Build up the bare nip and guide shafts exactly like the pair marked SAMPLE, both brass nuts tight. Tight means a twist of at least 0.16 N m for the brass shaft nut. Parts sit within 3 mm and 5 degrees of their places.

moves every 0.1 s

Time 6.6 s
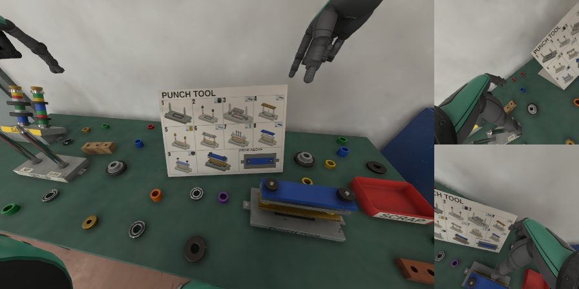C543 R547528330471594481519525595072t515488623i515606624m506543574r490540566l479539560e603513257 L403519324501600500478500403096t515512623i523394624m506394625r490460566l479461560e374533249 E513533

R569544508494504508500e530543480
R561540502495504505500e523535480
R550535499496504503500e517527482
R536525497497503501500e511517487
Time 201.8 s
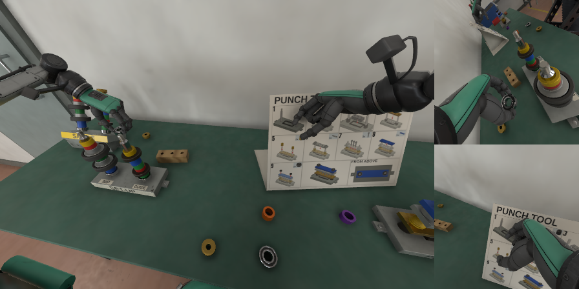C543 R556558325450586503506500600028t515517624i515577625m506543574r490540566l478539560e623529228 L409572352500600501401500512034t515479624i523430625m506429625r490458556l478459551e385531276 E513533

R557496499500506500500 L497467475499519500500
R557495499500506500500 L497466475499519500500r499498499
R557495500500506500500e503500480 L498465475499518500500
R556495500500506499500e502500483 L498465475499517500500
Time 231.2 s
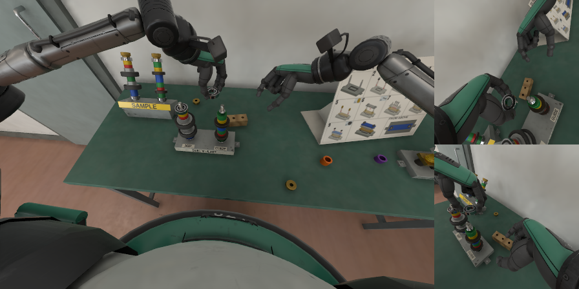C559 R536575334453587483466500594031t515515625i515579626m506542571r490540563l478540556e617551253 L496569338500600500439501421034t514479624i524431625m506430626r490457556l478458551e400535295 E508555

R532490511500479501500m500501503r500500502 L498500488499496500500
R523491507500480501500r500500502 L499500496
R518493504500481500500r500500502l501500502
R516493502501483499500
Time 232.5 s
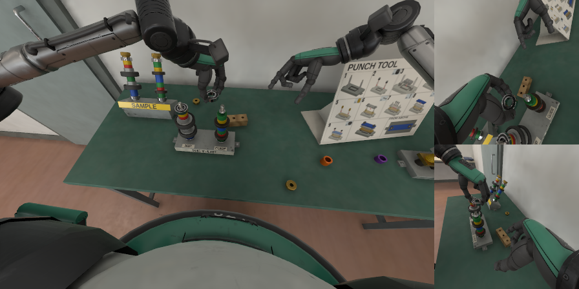C559 R551571337463587467433500574053t515503626i518594627m505549599r490540566l479539559e614550260 L496569334500600500442500419033t514479624i525431625m507430625r490457556l478458551e399535294 E508555

Rm502544517
Rm502526503
Lt503476494m499512496
Rt500499500m500505499
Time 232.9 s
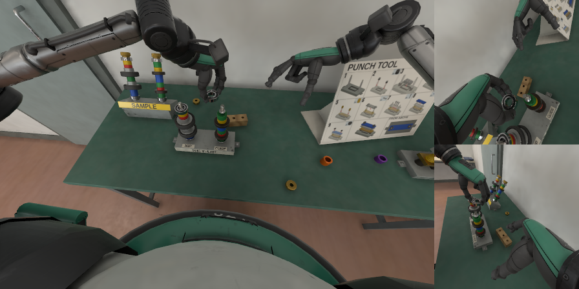C559 R551571337463587467433500574096t515488623i523605625m506603626r490540566l479539559e614550260 L496569334500600500442500419033t515479624i525431625m507430625r490457556l478458551e399535294 E508555

hold
hold
hold
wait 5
L502500499
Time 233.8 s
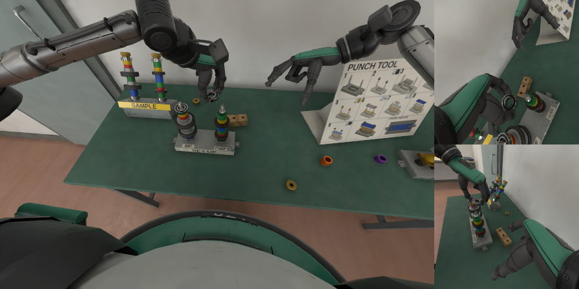C559 R551571337463587467433500574096t515488623i523605625m506606625r490540566l479539559e614550260 L496569334500600500442500419033t515479624i524431625m506431625r490457556l478458551e399535294 E508555

L509501494
L516503489e512498509
L518504488
L516504490
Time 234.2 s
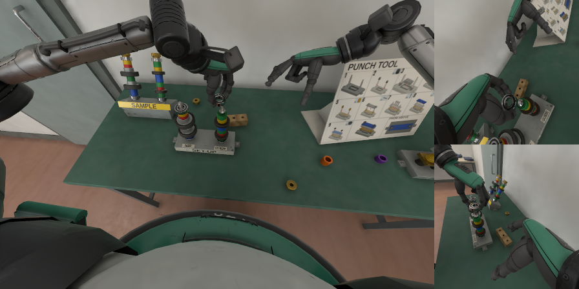C559 R551571337463587467433500574096t515488623i523605625m506606625r490540566l479539559e613550260 L502571331500600500442500419033t515479624i524431625m506431625r490457556l478458551e403535297 E508555

L510507493
L504511496
L501514499
L500514500
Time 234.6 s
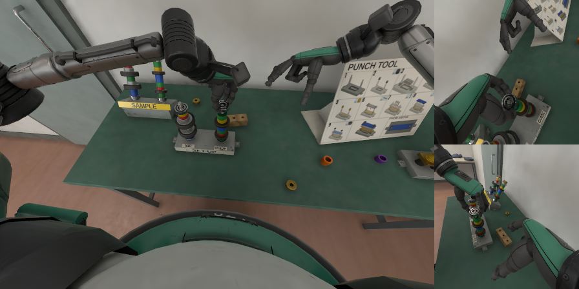C559 R551570337463587467433500574096t515488623i523605625m506606625r490540566l479539559e614550260 L504576329500600500442500419033t515479624i524431625m506431625r490457556l478458551e405537298 E508555

L500512500
L500509500
L500504500501500500500
hold
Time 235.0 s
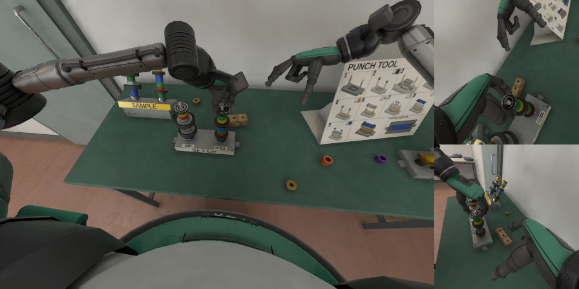C559 R551570337463587467433500574096t515488623i523605625m506606625r490540566l479539559e614550260 L504578329500600500442500419033t515479624i524431625m506431625r490457556l478458551e405538298 E508555

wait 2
Lt501477495m500510497
Lt500489498i499505499m500505499
L500500500t500501500i500499500m500501500
L499496500m500499500
L499492500t500501500i500499500m500498500
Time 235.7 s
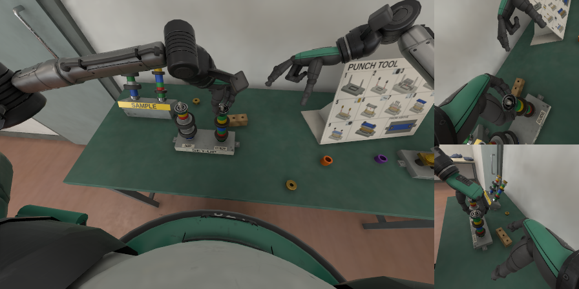C559 R551571337463587467433500575096t515488623i523605625m506606625r490540566l479539559e613550260 L504578329500600500442500419037t515482625i525429626m506429626r490457556l478458551e405538297 E508555

L500489499499500501500t500502500i500498500
L501488498498500502500t500503500i500497500m500497500
L501493498t500502500i500495500m500496500r500502502l500501502
Lt500500499r500501504l500501503
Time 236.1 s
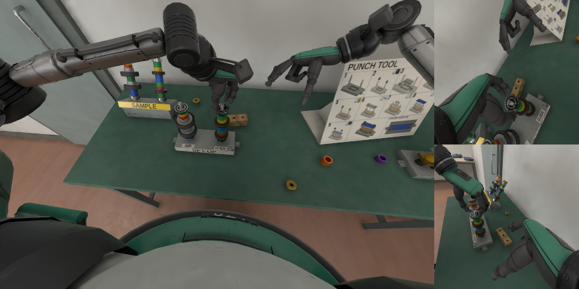C559 R551570337463587467433500574096t515488623i523605625m506606625r490540566l479539559e614550260 L504574329498600498442498419043t515484625i525426626m506426626r490457556l478459551e406536299 E508555

Lt500499500i499498500r500503505l501503504
Lt500499500r500501506l501501505
hold
Lr500500504l500500503
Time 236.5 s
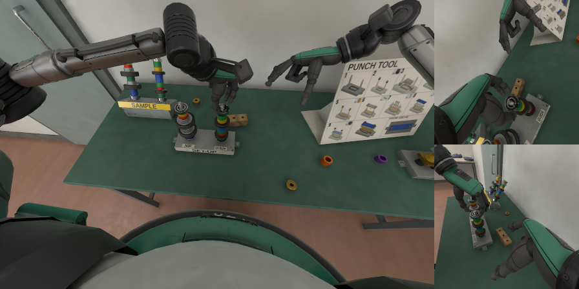C559 R551570337463587467433500574096t515488623i523605625m506606625r490540566l479539559e614550260 L504574329498600498442498419043t515483624i524424626m506425626r490460563l479461557e406536299 E508555

R500500499500499500500t500507502i500497501m500498500 Lt500498500i500503500m500503500r500500503l500500503
R502506493501494499500t500513502i500491501m500492500 Lt500492500i500508500m500508500
R503512485503488497500t500516501i500488501m500488500e503499495 L499500500499500500500t500488500i500512500m501513500
R504517479504484496500i500490500m500488500 Lt500489500i500511500m501506500
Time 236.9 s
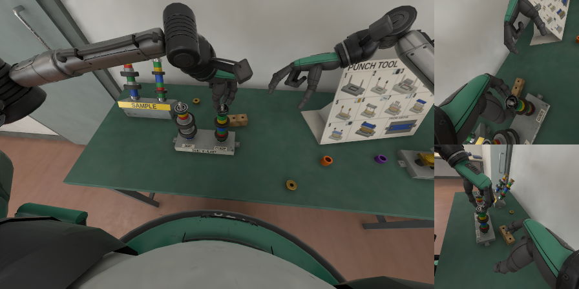C559 R552574332469589465425500566077t515502625i523594626m506596625r490540566l479539559e614551259 L504574329498600497442497419024t515474624i524434626m506434626r490460566l478461560e406537299 E508555

R504518477505483496500t500509499i500491499m500488500 L500500500t500496500i500506500m500506500
R504519477505482496500t500506500i500491500m500488500 Lt500497500i500503500
R505518478506482497500t500508500i500490500m500489500 Lt500500499m500502499l500500499
R505518477505482497500t500506500i500496500m500495500 Lt500499500l501500500
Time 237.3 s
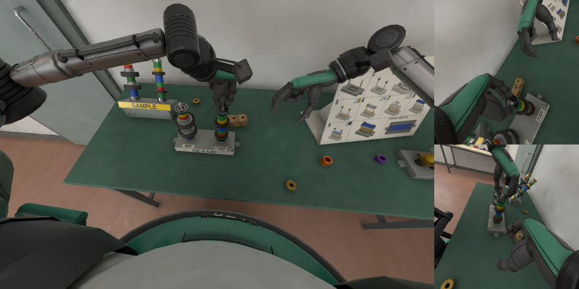C559 R554582323483593466411500545056t515511624i523582626m506582625r490540566l479539559e616552255 L504575329498600497442497419017t515470624i524438626m506438625r490460566l478461559e406537299 E508555

R505518477506483497500i500496500m500496500 L500500500m500501500
R505519476506483498500t500501500i501500500m500499500 L500503500m500501500r500500499l500500499
R505519477506483498500i500499500m500498500 L500506500t500499500r499500500l500501500
R505518477506482499500t500501500 L500507499t500498500r500500501
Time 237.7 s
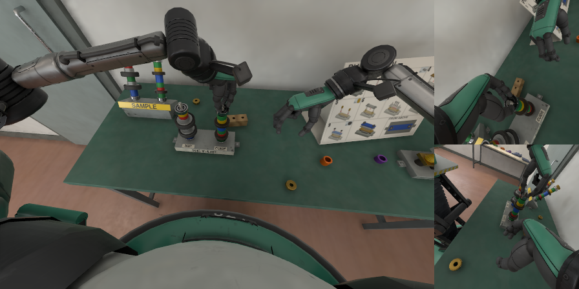C559 R557590313494596472402500521052t515513624i524581626m506580625r490540566l479539559e618553250 L504575329499600498442497419016t515470624i524439625m506439625r490460566l479461559e406537299 E508555

R505518477506482499500i500499500r500500499l500500499 L500509499m500499500r500500501
R505519477506483499500r500501500l500499500 L499512500
R505519477506483499500i500499500r500500501 L499515500t499498500i500499500l500499500
R505519477506482500500r500500501 L499515500m500498502
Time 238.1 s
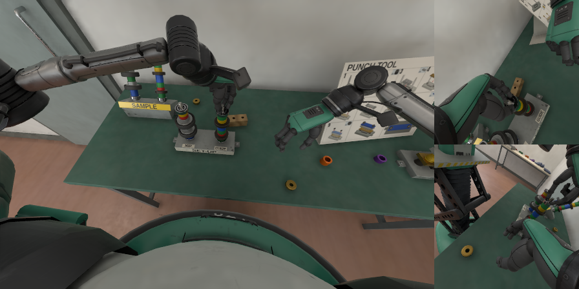C559 R559597305500598479400500499050t515514624i524580626m506579625r490540566l478539559e620554245 L504577329499600498442498419015t515470625i524439625m506439624r490460566l479461560e406538299 E508555

R506519478506482501500 L499515500t500497500
R506519478505483501500
R506519478505483501500 L499514500t501496499i501498500
R506519478506483502500
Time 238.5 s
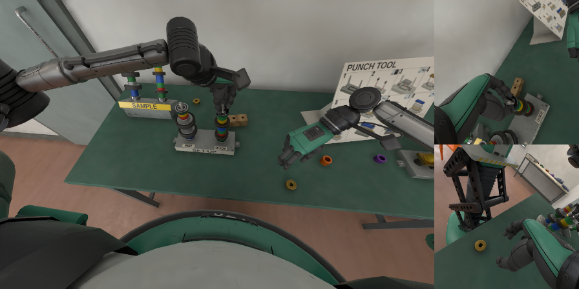C559 R562607294503599490405500470050t515514624i523580626m506579625r490540566l478539559e622553239 L504578330499600498442498419016t514470625i524439625m506439625r490460566l479461560e406539299 E508555

R506519478506482503500 Li501498501
R506521478505482503500e505493488 Li500499501m500498502
R506523480505483503500 Lt501495500
R505523486504488502500 Li500498501
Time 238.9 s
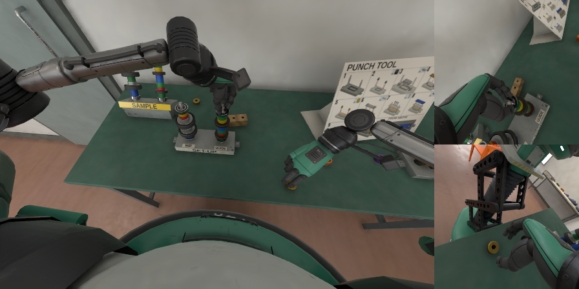C559 R564615285501600499415500447050t515514624i523580626m506579625r490540566l478539559e624551234 L504578330499600499442498419015t514470625i524439625m506439625r490460566l479461560e406539299 E508555

R504521491502493501500 L499514500i501497501m500497501
R502514497 Lt502495499
R501506500500499500500
hold
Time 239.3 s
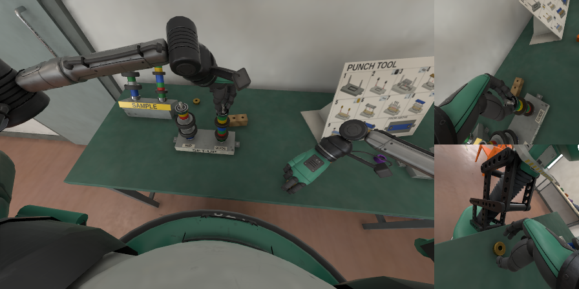C559 R564620283500600500417500444050t515514624i523580626m506579625r490540566l478539559e624551232 L504578329499600498442498419015t514469625i524439625m506438625r490460566l479461560e406539299 E508555

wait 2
Lm501497501
R501500503 Lt502495498
R501500504
Lt502495499m500497502
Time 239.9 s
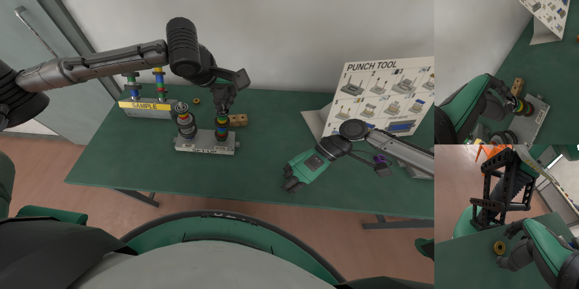C559 R565620284500600500417500444050t515514624i523580626m506579625r490540566l478539559e624552232 L504578330499600499442499419012t515467623i524440625m507439625r490460566l479461560e406539299 E508555

Lt501499500i500496502m500497502
Lt500500501i500498501m500499501r500500499l500500499
Lt500501500
L499515500m500499500r500500498
L499517500
L499519499
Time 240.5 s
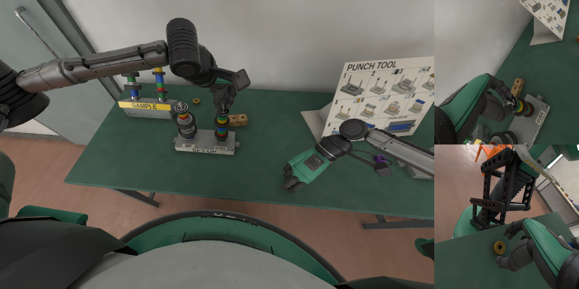C559 R565620284500600500417500444050t515514624i523580626m506579625r490540566l478539559e624552233 L505578330500600499442499419013t515467623i523440624m506439624r490460565l478461559e406539299 E508555

L498521499
L498522499
hold
hold
R500508502t500504500i500495500m500495500 L498515500t500501501m500498501l501500499
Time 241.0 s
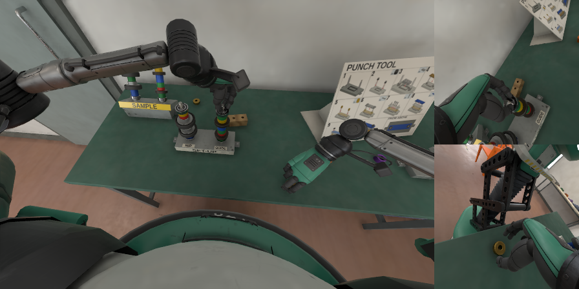C559 R565620284500600500417500444050t515514624i523580626m506579625r490540566l478539559e624552233 L505578330500600499442500419013t515467623i523440624m506439624r490460564l478461559e406539299 E508555

R500514501t500505500 L498508499t500507501i501491501m500493501l501500500
R500515500i500494500m500495500 L499502499t500515501i501484501m500486501r500500501e500496501
R499512501t500504500i500494500m500495500 L499495500t500518501i501481501m500483501r500500502l500500501
R499507500t500504500i500494500m500495500 L498485502t500515501i500483501m500485501
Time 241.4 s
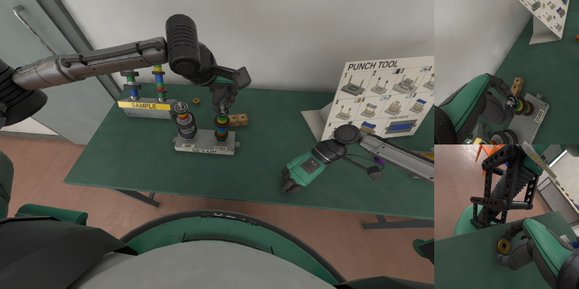C559 R564626283500600500417500444038t515519624i523573626m506573625r490540566l478539559e623554232 L504577329498600497442497419038t515479624i524426625m506427625r490460565l479461559e406537298 E508555

Ri500494500m500495500 L498478505500499500500t500507500i500493500
Rt500504500i500494500m500495500 L494488514501495500500t500502500i500499500m500498500
Rt500499500i500496500m500495500 L489504526501491500500i500501500m500501500
Ri500499499m500494500 L484517537500489500500
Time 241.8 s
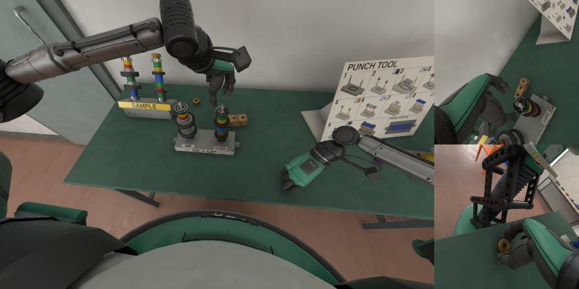C559 R564626283500600500417500444031t515521625i524567626m506567626r490540566l478539559e623554232 L502573335499600498447498415051t515486624i524420625m506420625r490460566l479461559e405536299 E508555

Rt500507499i500495499m500498499r500500499l501501500 L480523545500487500500
Rt501516497i499493498m500497498r500500497l501501498 L479525547501485500500e500506499
L478527546501484499500
Rm500496498r500500497l501500497 L478527544501483499500
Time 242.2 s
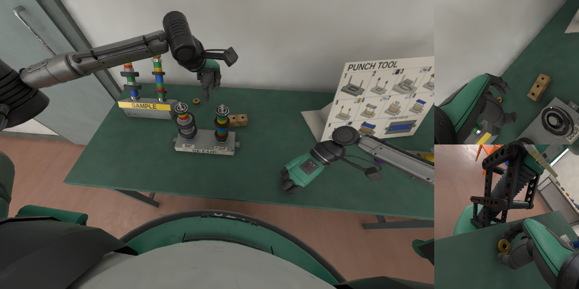C559 R564626283500600500417500444029t515522624i524566626m506566625r490540565l479539558e623554232 L494582351499600498463498407050t515486624i524421625m506421625r490460566l479461559e406539298 E508555

R500498500t501512498i499492498r500500497 L477529542501482500500
R499487502r500500497l500500498 L478530541502483500500
R497475506r500500497l500500498 L478533540501485500500
R490469517 L478536540501488500500
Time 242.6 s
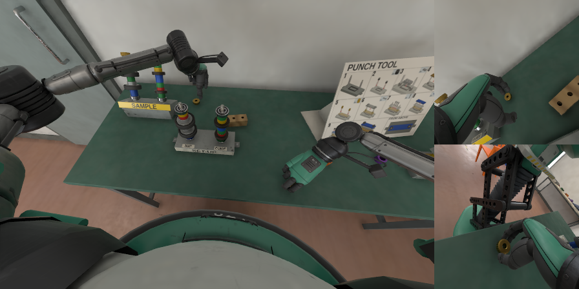C559 R564621284500600500417500444029t515522624i524566626m506566625r490540561l479539555e623553232 L483596371500600498489498401050t515486624i524421625m506421625r490460566l479461559e409544299 E508555

R483468527t502513497r500500497l500501498 L480537539501490500500e515509506
R478468534t502515497i499491498m500495498l500501498 L481539538502490500500
R476468535499501500500t502517496m500494498r500501498l500501498 L482538536502490500500
R475467534t502518496i499490497r500501498l500501498 L487536526501493500500
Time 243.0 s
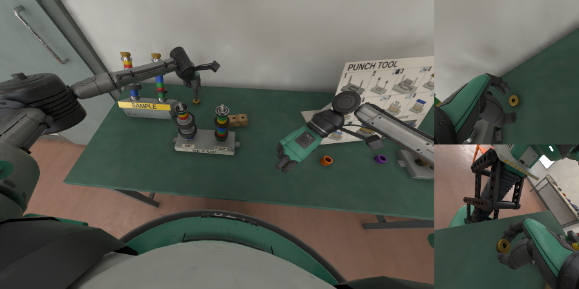C559 R557610295500600500417500444029t515522624i524566626m507566625r490540558l479540553e618557245 L476610385500600499502499400050t515486624i524421625m506421625r490460566l479461559e417549302 E508555

R474465531500501500500m499493498 L493529515501496500500
R473463527501501500500r499501499l500501499 L497517506
R472462524501501500500e481495534
R471461521500501500500e481492533
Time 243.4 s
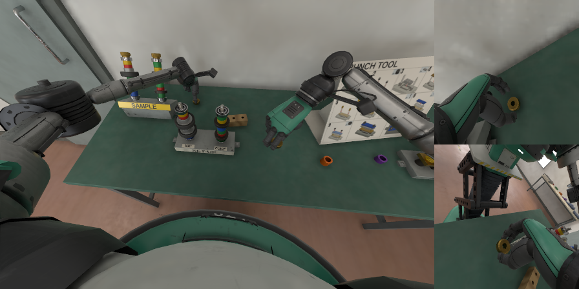C559 R546595308500600500416500445028t515523624i524566626m506566625r490541557l478542551e610558260 L473620391500600499507499400050t515486624i524421625m506421625r490460566l479461559e421552302 E508555

R470460519500501500500i498490497r500502499e479490533 L501500499
R470460516500501500500
R469459515
R466462515500501500500
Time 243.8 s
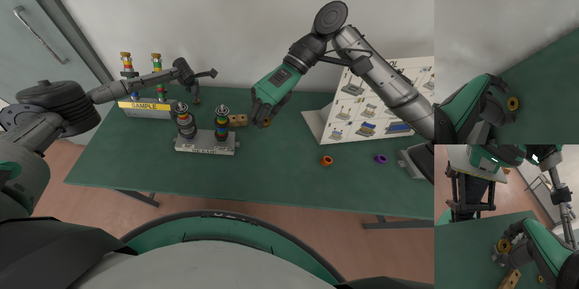C559 R532576317500600499415500447028t515523624i524566625m506566625r490543556l478542551e600554273 L473620391500600500507500400050t515486624i524421625m506421625r490460566l479461559e421552302 E508555

R463467517
R459475520501498500500
R456484522501495501500
R455496524500490501500
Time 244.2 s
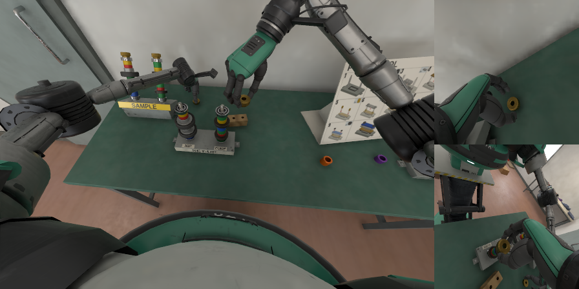C559 R517566324500600499416500445028t515523624i524566625m506566625r490543556l478542551e585548286 L473620391500600500507500400050t515486624i524421625m506421625r490460566l479461559e421552302 E508555

R457507524500486500500e451481522
R465512520501487500500e460479516
R476512515501491500500e472483509
R488507508501495501500e486491503
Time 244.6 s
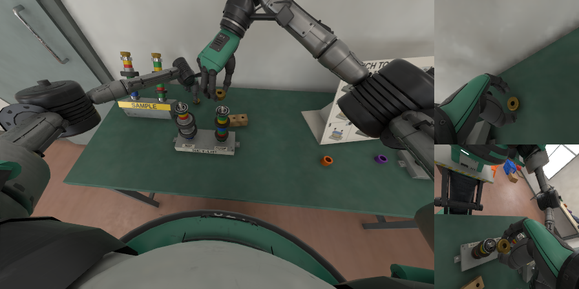C559 R500569333501600499428500431028t515523624i524566625m506566625r490543556l478542551e567540293 L473620391500600500507500400050t515486624i524421625m506421625r490460566l479461559e421552302 E508555

R497503502
hold
hold
hold
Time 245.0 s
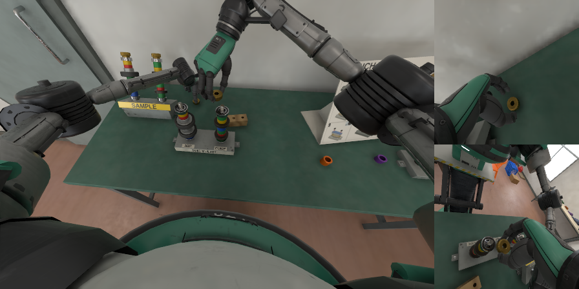C559 R499570334500600499429499430028t515523624i524566625m506566625r490543556l478542551e566539294 L473620391500600500507500400050t515486624i524421625m506421625r490460566l479461559e421552302 E508555

R500499500
R500499499
R500498499
hold
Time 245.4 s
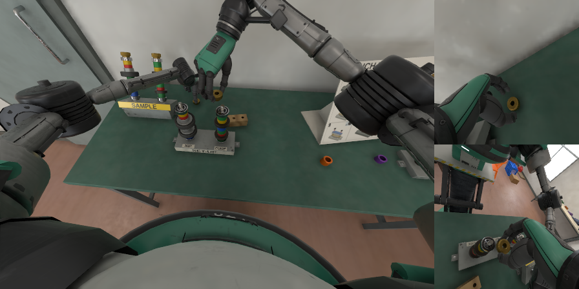C559 R499569334500600499429499430028t515523624i524566625m506566625r490543556l478542551e566539293 L473620391500600500507500400050t515486624i524421625m506421625r490460566l479461559e421552302 E508555

hold
hold
R505500492e512499498
R511502485e524498495
R512503485
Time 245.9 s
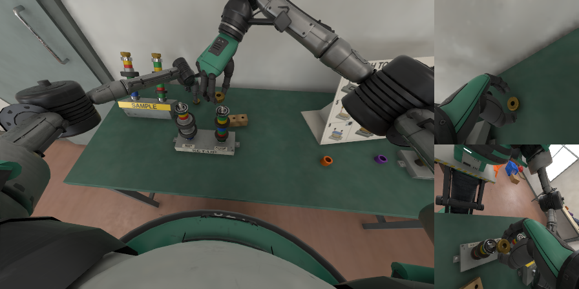C559 R500570332500600500429500430028t515523624i524566625m506566625r490543556l478542551e571539292 L473620391500600500507500400050t515486624i524421625m506421625r490460566l479461559e421552302 E508555

R509504490
R504507495500500500500
R500508499
R499508500
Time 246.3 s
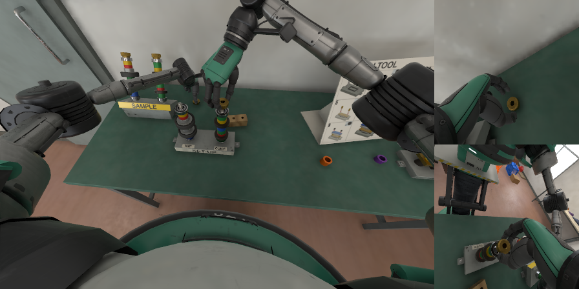C559 R503573329500600500429500430028t515523624i524566625m506566625r490543556l478542551e575541291 L473620391500600500507500400050t515486624i524421625m506421625r490460566l479461559e421552302 E508555

R500507500500501500500
R501504499500508500500
R500501499500517500500t501517496m500495498
R500500499500533500500
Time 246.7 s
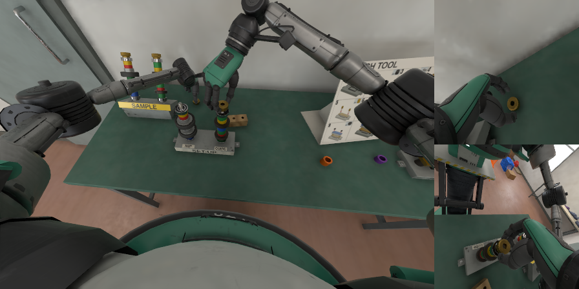C559 R503575329500600500421500439028t514522624i524566625m506566625r490543556l478542551e578543290 L473620391500600500507500400050t515486624i524421625m506421625r490460566l479461559e421552302 E508555

R500500499500546500500
R500500499500553500500
R500500499500554500500
R500500499500554500500
